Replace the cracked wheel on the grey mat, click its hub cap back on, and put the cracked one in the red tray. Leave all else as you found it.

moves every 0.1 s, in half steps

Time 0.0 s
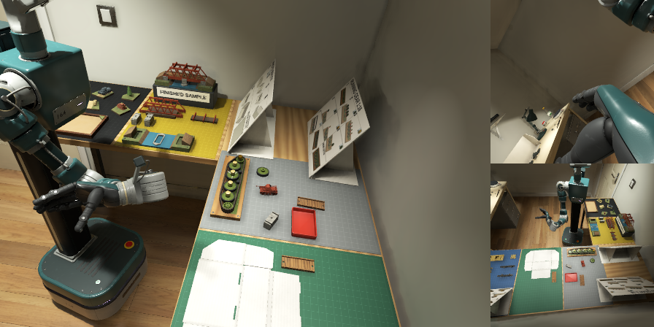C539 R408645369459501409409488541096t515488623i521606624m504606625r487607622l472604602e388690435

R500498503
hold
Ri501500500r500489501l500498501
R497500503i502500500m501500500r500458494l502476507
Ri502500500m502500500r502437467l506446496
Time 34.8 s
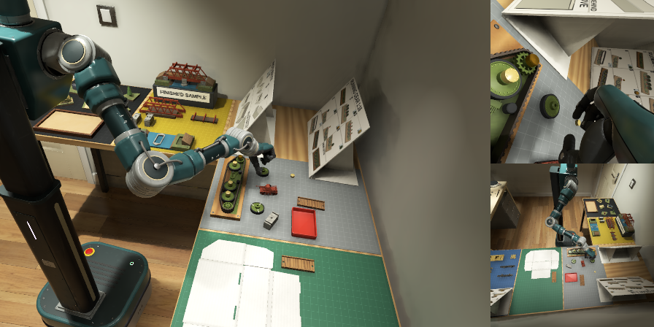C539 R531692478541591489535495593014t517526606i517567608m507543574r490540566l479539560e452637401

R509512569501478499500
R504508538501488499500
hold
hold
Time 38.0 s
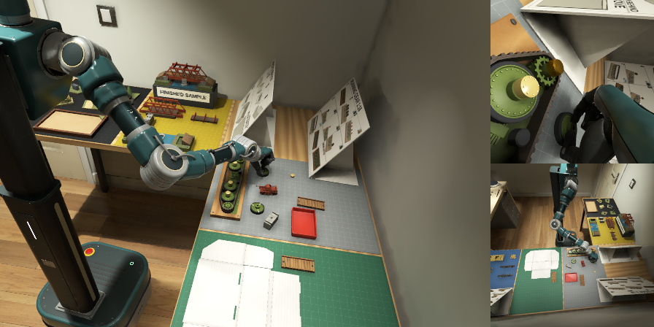C539 R533705489542591495523495597004t518532606i519559608m507543572r490540564l479539558e457638409

Rm500500497r500500497l501501497
Ri501494497m500500497
Rm500500497r500500497l500500498
Rm500500497r500500497l500500498
hold
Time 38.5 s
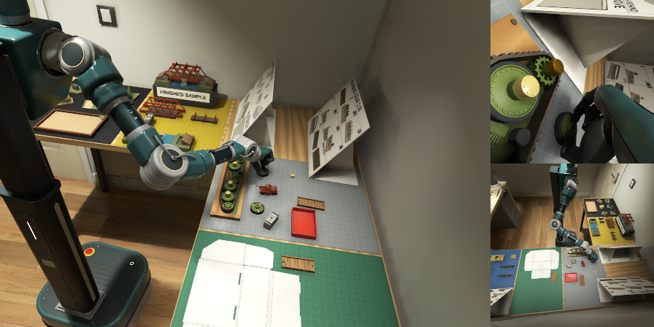C539 R533705489542591495523495597004t518533606i518559608m507544567r491540559l479540554e457638409

R497494500t500503498m500500497r499501498l500501498
R497486500
R499474501t500502499m500501498r500501498
R499468501t499500500i500496498r500501499l500501499
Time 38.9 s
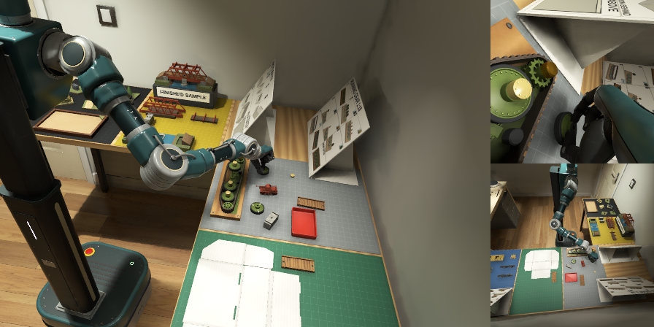C539 R533702489542591495523495597004t518533606i518559608m507544564r490541557l479541552e457638408

R499476501t499499500m500501501r500502500l500501500
Rm500500502r500501501l500500501
R497498500r500500502
Rt500501499i501497498m500500502l500499501
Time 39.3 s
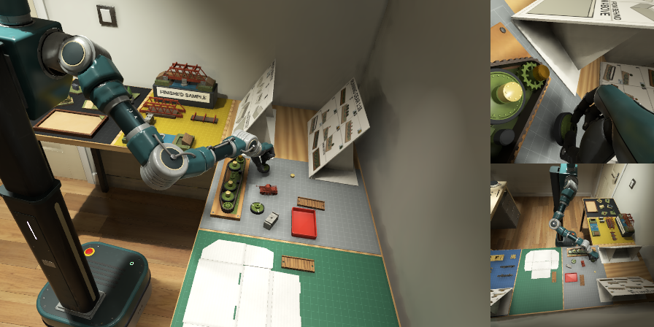C539 R533700490542591495523495597005t517531606i518559608m507544565r490542558l478541553e458637407

hold
R492484500500506500500
R482456495500520500500
R470440490500530500500
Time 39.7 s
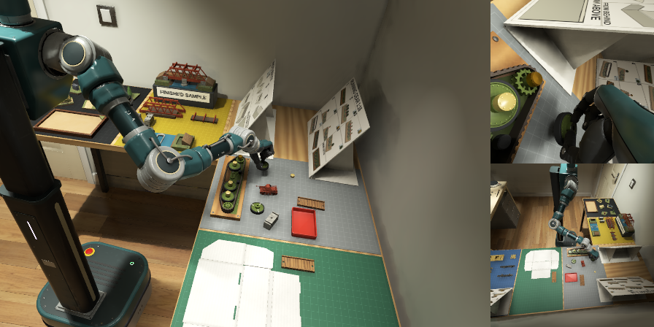C539 R532696489542591493528495596005t518531606i519559608m507545567r490541559l478540553e455638406

R461440482500536500500l501500501
R451454478500536500500t499502499i500496498l501500500
R444464474500536500500m500500499r500501499
R438476471499536499500t500503498i501495497m500500498r499501498l500501498
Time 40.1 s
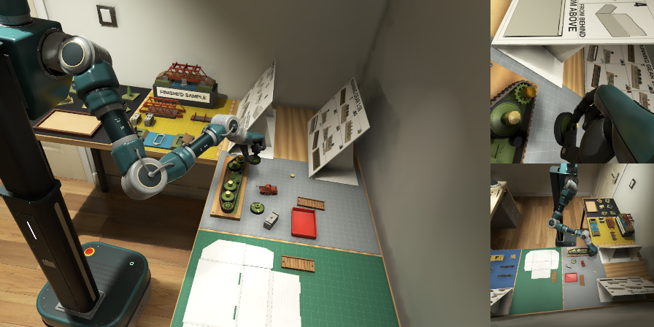C539 R521686484538591482553494585005t517532606i518559608m507545566r490542558l479540553e445646404

R435486468499536499500t500503498i501494497m500500497
R434500469500536500500t500504498i501493496r500501498
R434510469499536501500
R442516475499532501500
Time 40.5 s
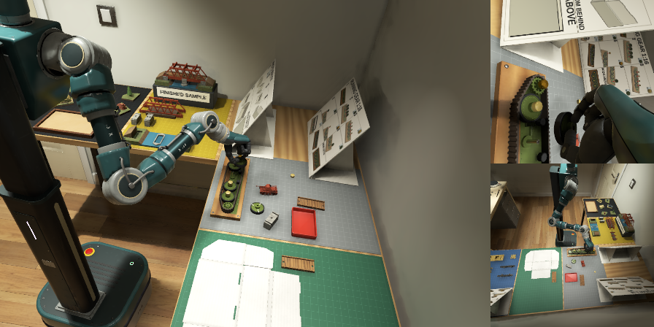C539 R508686477532591473572494569004t518533606i518559608m507545564r490543556l478541552e431655405

R455516479497526500500m500501499
R471514487499518499500
Rt499501499i501495497
Rt499499499i501497498m500499501
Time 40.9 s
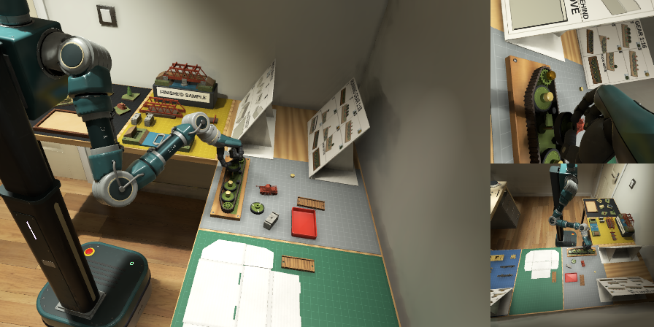C539 R503688474530590470579494561005t518532606i518559608m507546563r490543556l478541552e424659406

R499500501499500501500m500499502r500499501l500500501
R499500501m500499503r500499502
Rt500502500i501496499l501499502
hold
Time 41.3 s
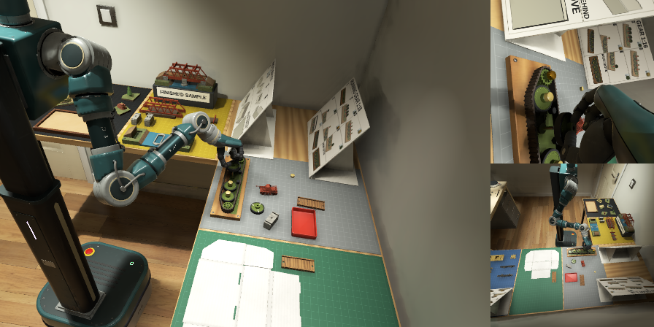C539 R504688474529590469579495561005t517532606i519559608m507544566r490542558l479541553e424659407

hold
R499512501
R497526503
R497530503
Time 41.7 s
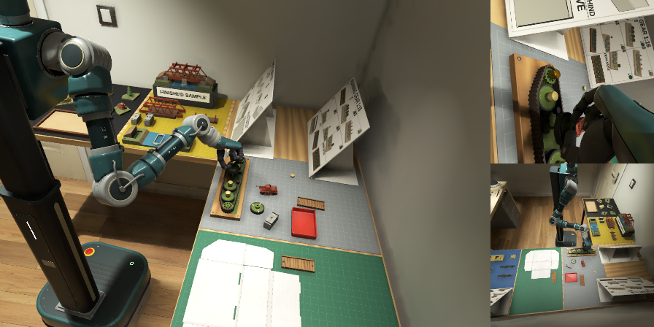C539 R503691474529590469579495561005t517532607i519559609m507544566r490542559l479540553e423659407

R499520501
R497514500
R497514500
R497518500
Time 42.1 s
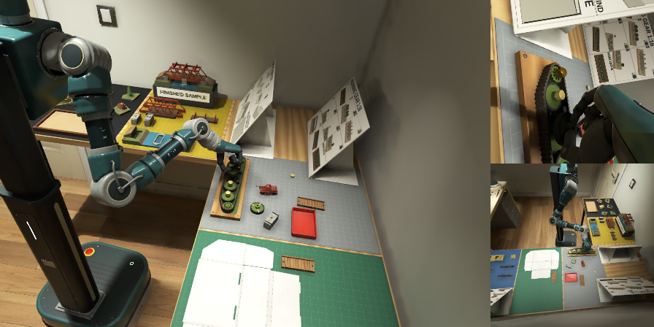C539 R504695475529590469579495561005t517532607i519559609m507544566r490542559l479540553e422660407

R499522501
R497526500
R497524500i500495497m500500501r500500501
R497516500i500496497
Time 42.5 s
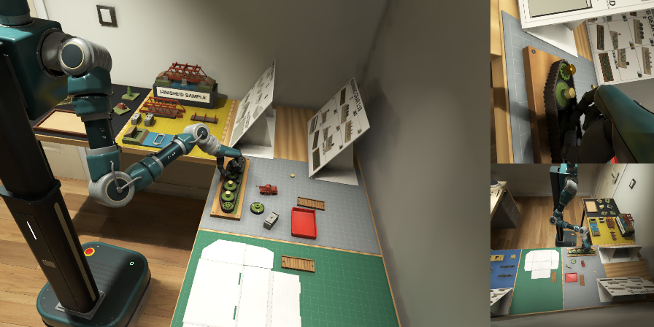C539 R504699474529590469579495561004t517532607i519559609m507544566r490542559l479540553e420661408

Ri501495497
Ri501496498
Rt500501499m500500499r499500499
Rt500502498i501494497m500500498l500501499
Rt500501500i500497499m500500499r500500499l500500499
Rt500500501i500499500m500500501r501500501l500500501
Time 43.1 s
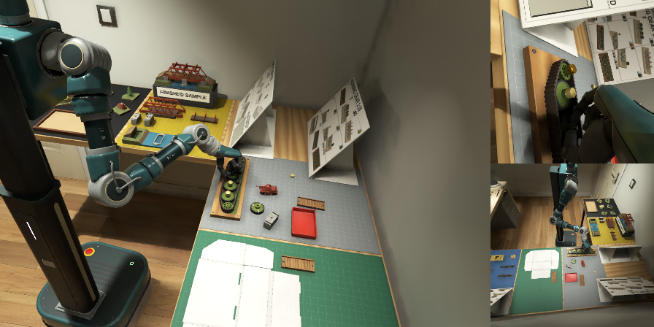C539 R504699474530590469579495561004t517532606i519559608m507544565r490542559l478541553e420661408

Rt500499500i500501500l500499501
Rt500498500i500502500
Rt500497500i500503500
Rt500496500i500504500
Rt500493500i499509500m500499503r499500502l501500502
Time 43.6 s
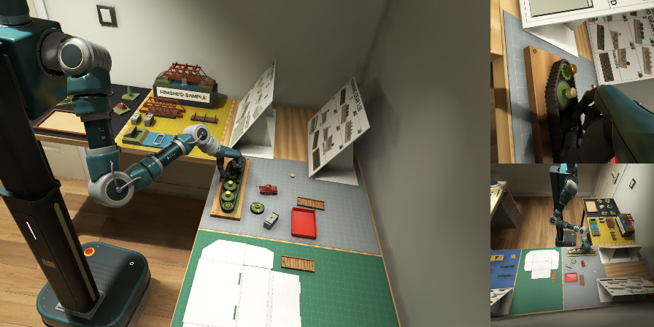C539 R503700475530590469579495561009t517529606i519562607m507544567r491542560l478540554e420661408

Rt500493501i498509500m500499505r500498503l501499502
Rt501494501i498507500m500500506r500499504l501499503
Rt501495501i499502500r500499503
Rt501498501m500500503r499500503l500500503
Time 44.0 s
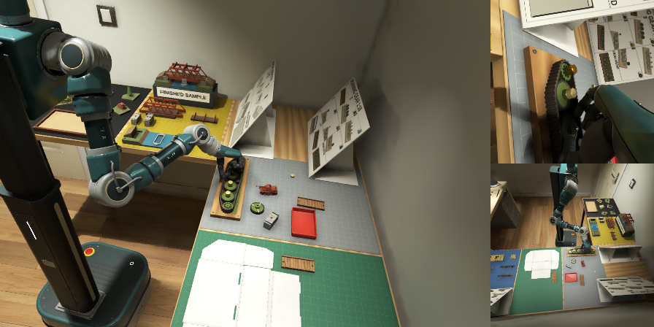C539 R504700475529590469579495561018t516524605i517570607m507544573r490540564l479539557e420661408

Rt501503500i500496499m499500500r499500501l500500501
R497500500t501506499i501494498m500500497r500501498l500501498
R497498500t501506499i501494498m500500497r500500497
R499490501t501505499m500500497r500500497
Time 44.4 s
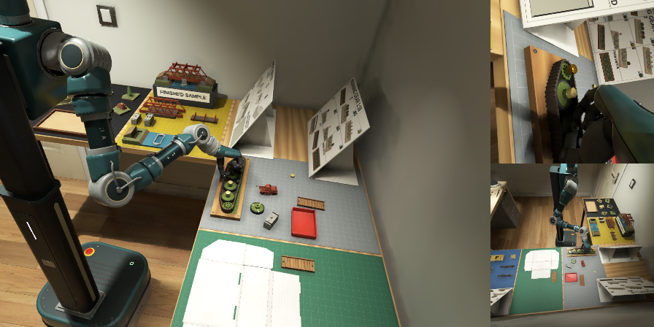C539 R503699475529590469579495561010t517529605i518564606m506544571r490541563l479540556e420661408

R499480501t501503500i500497500m500500497r500500497l501501498
R499470501t500496502i499504502m500499503r500500502l500500502
R499460499t500495502i499504502r500500502
R500464500m500500505l500500503
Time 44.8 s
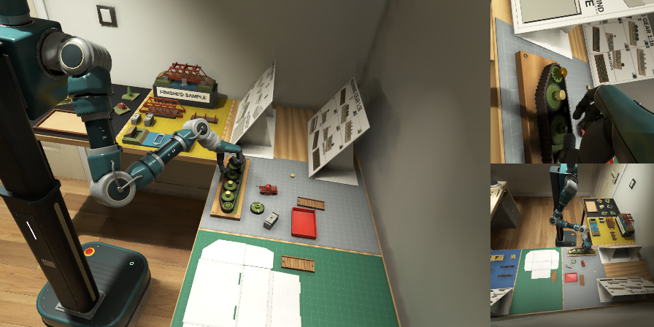C539 R503693474530590469579495561013t517527606i517567607m506543573r490541563l479540558e422660408

R499480501m500501502r500500502l500500502
Rr500500502
Rl500499501
Rr500500501
R504498501
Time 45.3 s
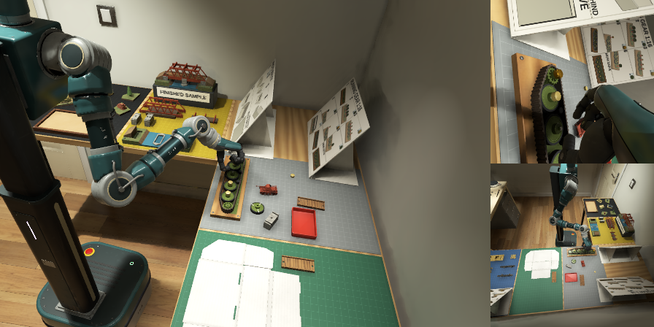C539 R503692475529590469579495561014t517526607i517567607m506543574r490541565l478539559e422660408

R534498506501496501500
R569498514501490501500
R590496518503488503500
R592496520503488503500
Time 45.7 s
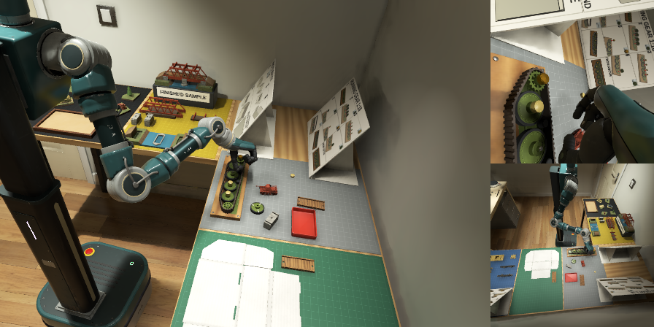C539 R517692477529591472576496565014t517526607i517567607m506543574r490541566l478539559e432658410

R590494518504488501500
R589494520503486500500
R590494518503488500500
R590496518503488500500
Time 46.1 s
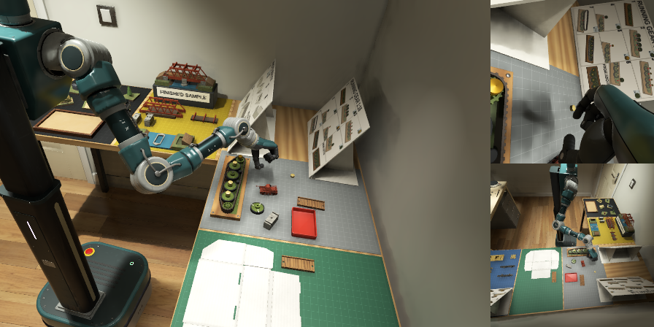C539 R536691481531592476570496571014t517526607i517567607m506543574r490541566l478539559e447652414

R590496518504488501500
R590496518503486503500
R587498518501486501500
R580502517503488500500
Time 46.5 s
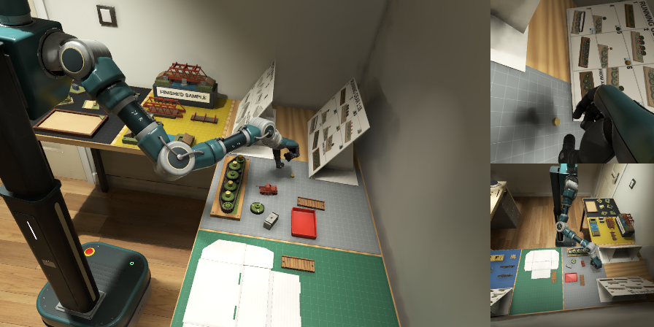C539 R555691485531593480563496577014t517526607i517567607m506543574r490541566l478539559e460644422

R556518512
R532528505501496499500
R510526502
hold
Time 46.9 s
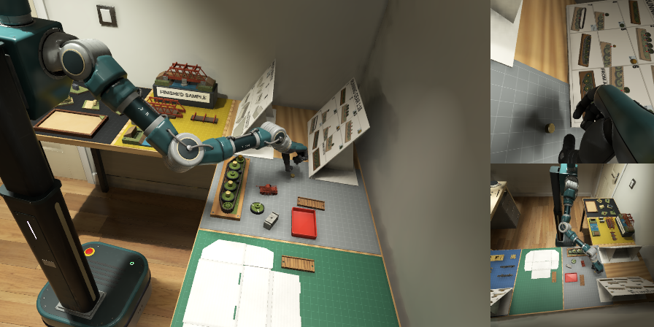C539 R562695487532593482561495579014t517526607i517567607m506543574r490541566l478539559e466641428

hold
hold
hold
R501520501
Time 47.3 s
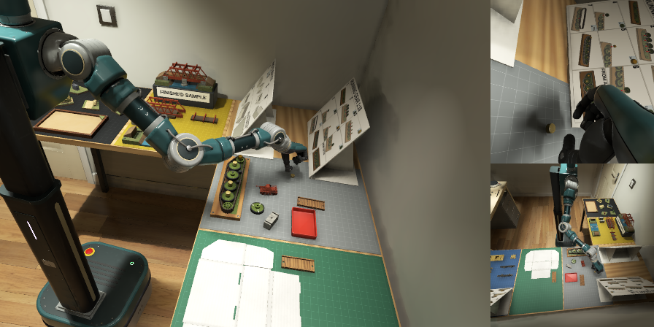C539 R562696487532593482561495579014t517526607i517567607m506543574r490541566l478539559e466641428

R504540501
R504548501
R500540500
R497530500
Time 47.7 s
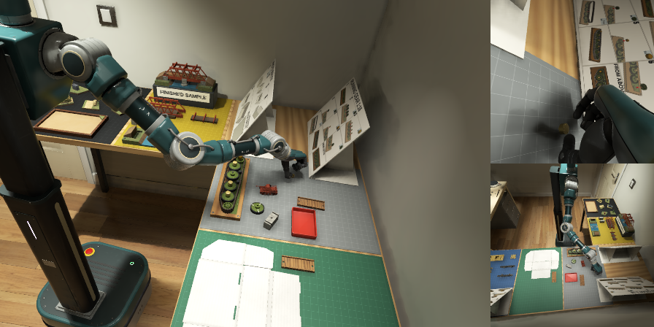C539 R563705487532593482561495579014t517526607i517567607m506543574r490541566l478539559e466643432

R496522499
hold
hold
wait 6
Rt500505500i500495500
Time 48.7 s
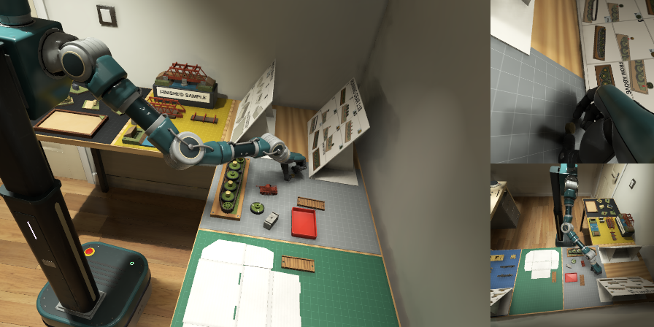C539 R563707487532593482561495579014t517526607i517567607m506543574r490541566l478539559e465644434

hold
hold
Ri500495500
Rt500501500
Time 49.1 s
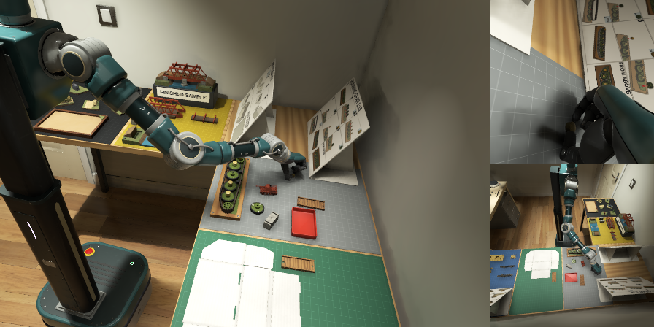C539 R563707487532593482561495579007t517531607i518563608m506543574r490541566l478539559e465644434

Rt500502500i500495500
Rt500503500i500499500
Rt500500499i500498499
Rt501502498i501496498m500500497r500500498l501500498
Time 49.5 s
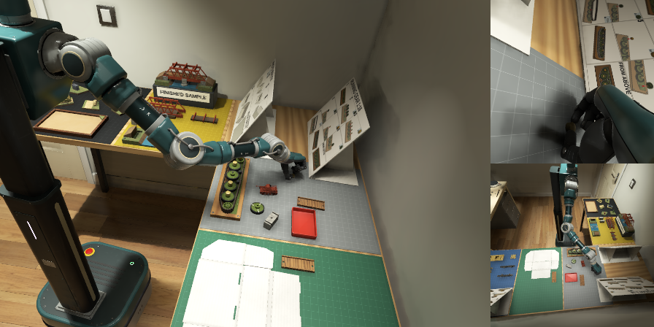C539 R563707487532593482561495579004t517533607i518560608m506543574r490541566l478539559e465644434

R497498497t501504497i501494497r500500497
Rm500500497l501501497
Rt500506497i501494497m500500497r500500497
Rm500500497r500500497l501500498
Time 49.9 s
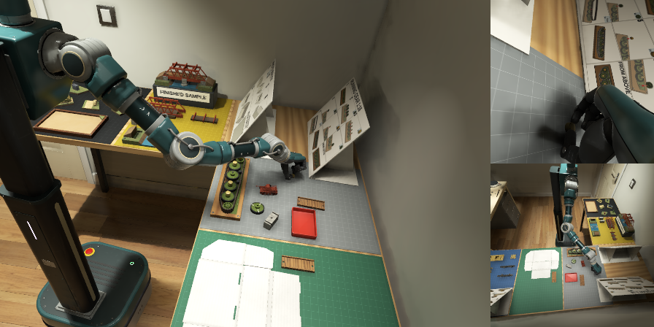C539 R563707487532593482561495579004t518533606i518559608m507544571r490541563l479540557e465644433

Rm500500497l500500498
Ri501493497m500500497r500500497l500500498
R497498500
R497488500m500500497r500501497l500501498
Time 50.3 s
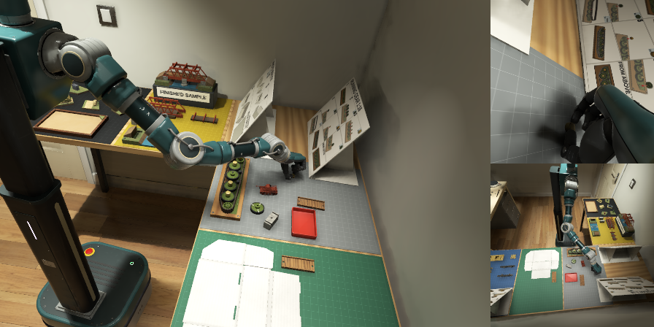C539 R563707487532593482561495579003t517533606i518559608m507544566r490540559l479540554e465644433

R492476500
R470448495501506501500
R444428491501512501500m500501498r499501498l500501498
R415430482500516500500
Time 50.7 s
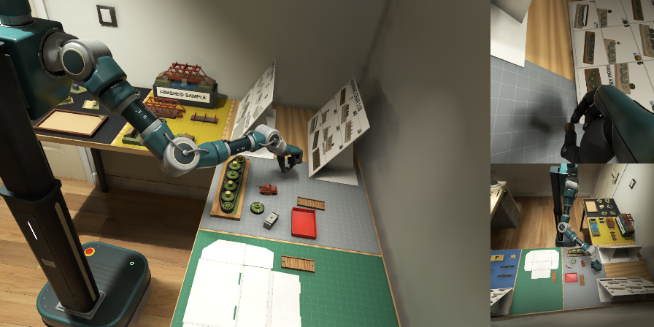C539 R556696486530593481565495576004t517533606i518559608m507544564r490542556l478541552e463644426

R397448477500514500500
R389466474500514500500
R387476476500512500500
R384486476499512501500
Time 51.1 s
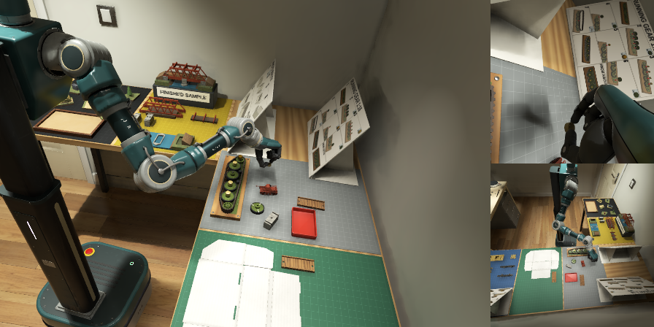C539 R537690481529593479571494570004t517533606i518559608m507545563r490542556l478542551e449650414

R383492477499512501500
R383500477499512501500
R386506477500512500500
R400510480499512501500
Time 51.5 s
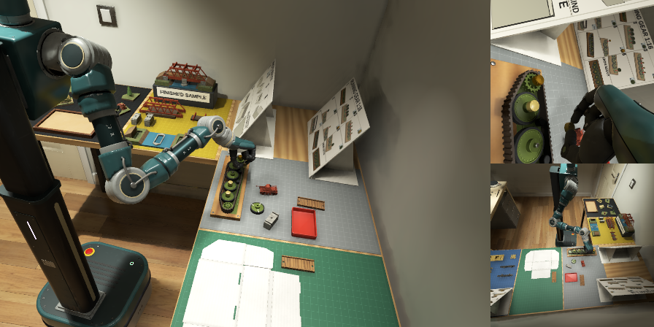C539 R511689475527593476577494564004t517533606i518559608m507545563r490542556l478542551e432656407

R421512485499510501500
R456508492
hold
hold
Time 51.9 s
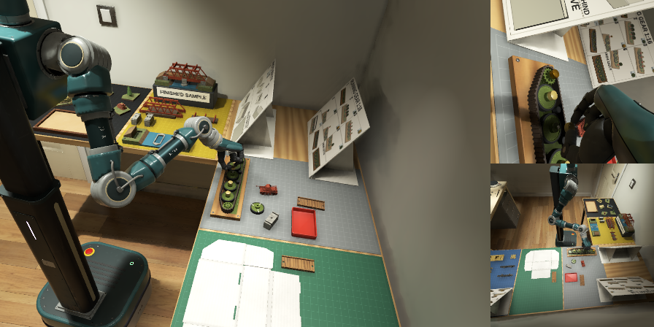C539 R504691474526593475579494561004t517533606i518559608m507545563r490542556l478542551e423658405

hold
hold
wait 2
R497500503
hold
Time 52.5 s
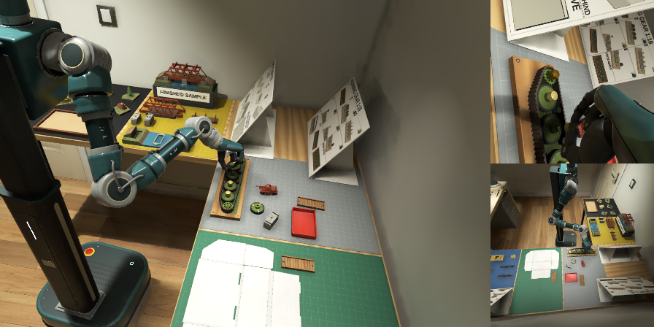C539 R504691474526593474579495561004t517533606i518559608m507545563r490542556l478542551e423658405

R499502501
hold
R499500501
hold
R499504501t501507497i502490495r500501500
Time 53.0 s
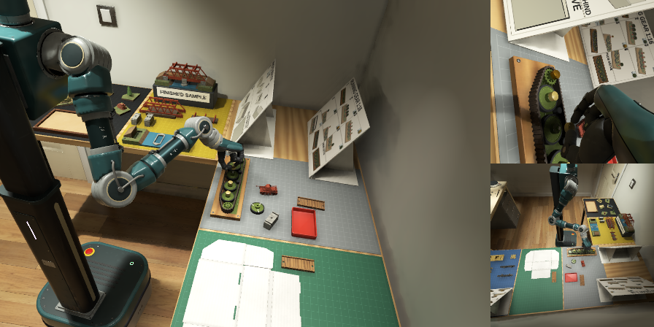C539 R504691474526593474579495561004t517533606i518559608m507545563r490542556l478542551e423658405

R499512501t501508496i502490494
R499518501
R499516501
R499512501
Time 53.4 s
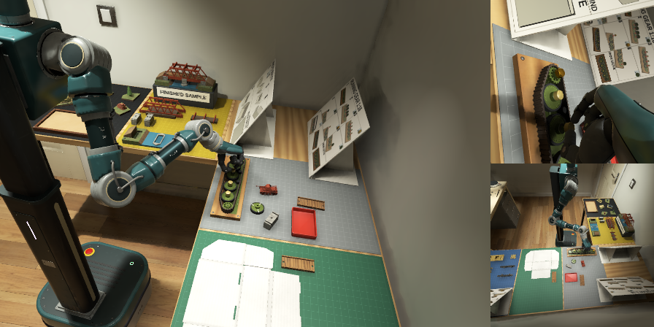C539 R504694474526593474579495561004t518533607i518559608m507545563r490543556l478542551e423659406

R499510501
R497510500
R497510500
R497512500
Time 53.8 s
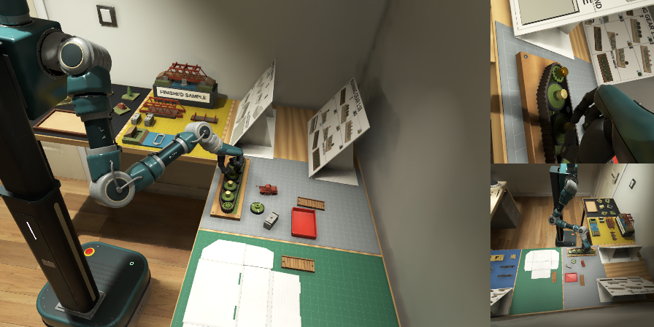C539 R504696474526593474579495561004t518533607i518559608m507545563r490543556l478542551e422659406

R499512501
R499516501
R499518501
R499520501
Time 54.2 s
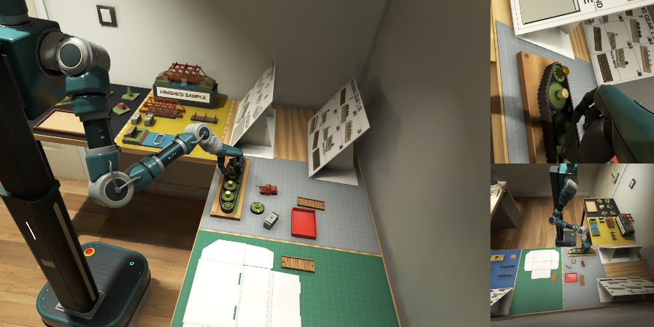C539 R504697474527593475579494561004t517533606i518559607m507545563r490543556l478542551e421659406

hold
hold
R499512501i501491496
R499506501t501506498i501492498
R499502501t501504498i501494498
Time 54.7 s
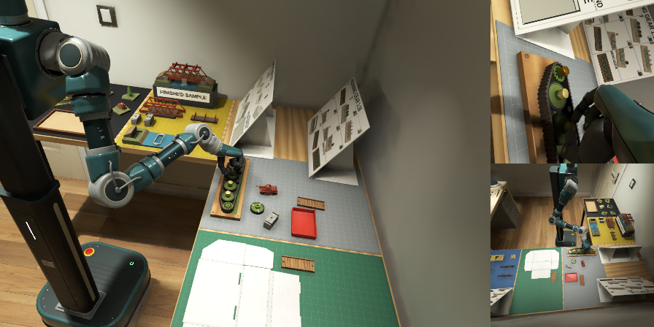C539 R504697474526593475579494561004t517533606i518559607m507545563r490543556l478542551e422659406

R499500501t501503499
R499498501i501496499
R499496501m500500501r500500501l500500501
R499496501t500502499m500500502r500500502l501499502
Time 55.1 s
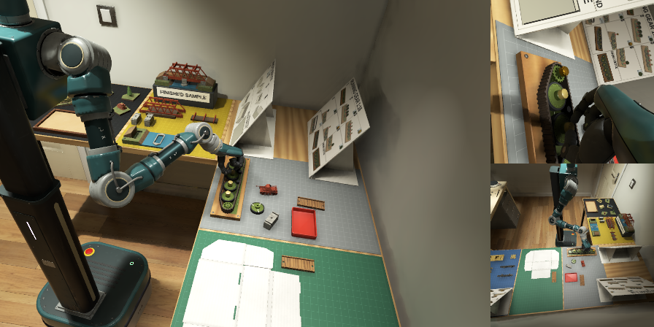C539 R504696474526593474579495561004t518533606i519559608m507545563r490543556l478542551e422659406

Rm500500503r500499502
Rr500499502l501499502
Ri500497498m500499502r500499502
Rm500499502l500500502
Rt500501499i500499499m500500501l500500501
Rt501500500i501500500m500501499r500500499l500500499
Rt500499500i500501500
Rt500498500i500502500
Rt500496500i500504500m500500501l501500500
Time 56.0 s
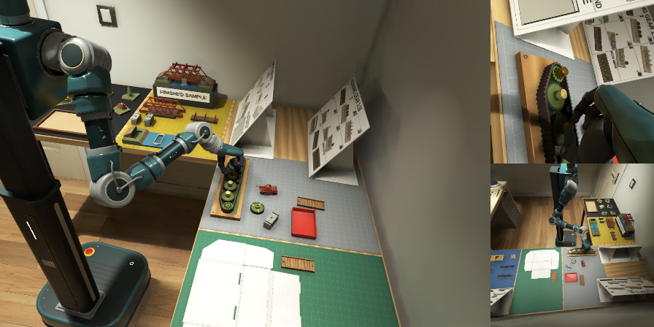C539 R504696474526593474579495561005t518532607i518560608m507545566r490541559l478540553e422659406

Rt499493501i499508500m500499504r500500502l500500502
Rt499495501m500499505
Rt499498500m500499505
Rt500500499m500500504r500500502l500500502
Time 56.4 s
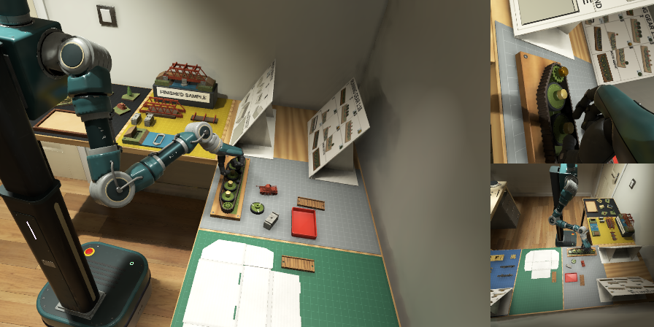C539 R504696474526593474579495561015t517526607i518567608m507543571r490541561l478540555e422659406

hold
Rr500500502
Rm500500501r500500502l500500502
R499498501r500500502
R499494501r500500502
R499488501r500500502l501500501
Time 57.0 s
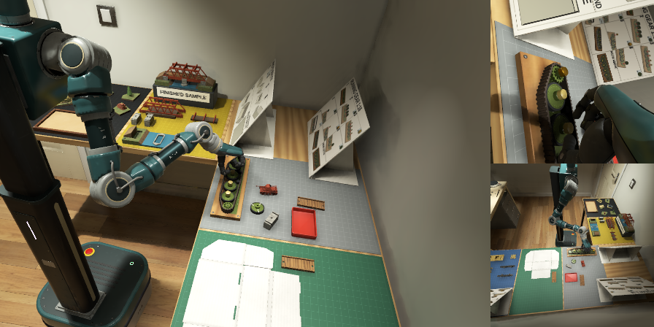C539 R504696474526593474579495561014t517526606i517568608m507544574r490541564l478540558e422659406

R497482500
R497476500r500499501
R497472500l500499501
R499476501e514492495
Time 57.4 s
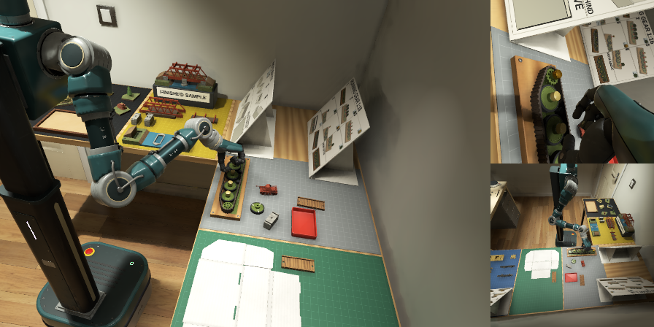C539 R504691474526593474579495561014t517526606i517568608m507544574r490540566l479540559e423658406

R499486501
hold
hold
R497500500
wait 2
R500500500
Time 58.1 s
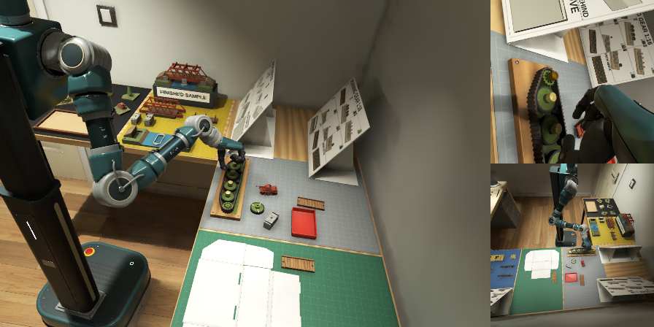C539 R504690474526593474579495561014t517526606i517568608m507544574r490540566l478539560e424658405

hold
hold
hold
R525488465499494499500
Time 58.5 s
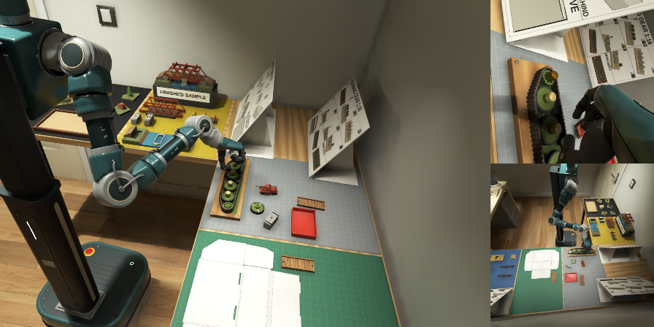C539 R504690474526593474579495561014t517526606i517568608m507544574r490540566l478539560e424657405

R552480430499488499500
R567484405497484497500
R565496406497482497500
R559512406497480497500
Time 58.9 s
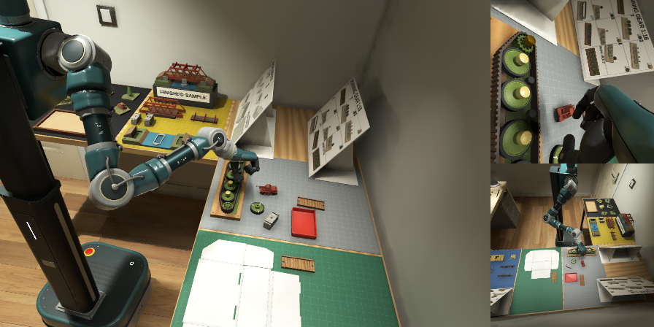C539 R516688458529592475573495569014t517526606i517568608m507544574r490540566l478539560e427647393

R555524410497480497500e508448456
R546528422497482494500e503468475
R536524440499486496500e502488490
R519514465e501496499
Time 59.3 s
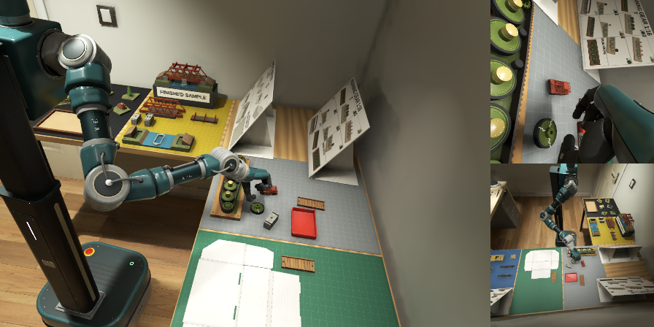C539 R527693441535591478563495578014t517526606i517568608m507544574r490540566l478539560e428639387

R506506489499498499500
hold
hold
hold
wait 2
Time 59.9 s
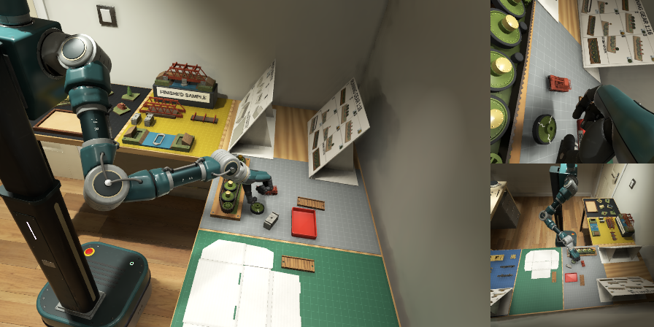C539 R527694441535591478563495578014t517526606i517568608m507544574r490540566l478539560e428639387

R499500504
hold
R499500504
hold
hold
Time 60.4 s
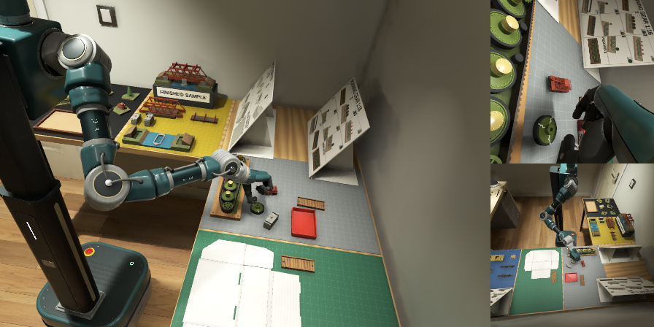C539 R527694441535591478563495578014t517526606i517568608m507544574r490540566l478539560e428640387

R499518501
R499536501
R497548500
R499546501
